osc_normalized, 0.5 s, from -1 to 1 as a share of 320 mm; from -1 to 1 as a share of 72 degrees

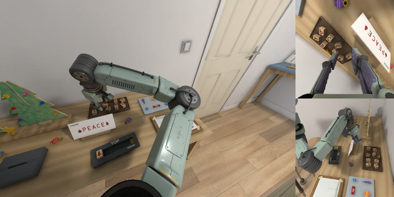R 694 56 145, 40 5 -92, -67 70 -25, 39. Base. Camera 236 -31 496, 73 -28 -63, -36 -93 0

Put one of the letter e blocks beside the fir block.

[0.213, -0.054, -0.233, -0.074, 0.297, 0.198, 0.34, 0.000, 0.000, 0.000]
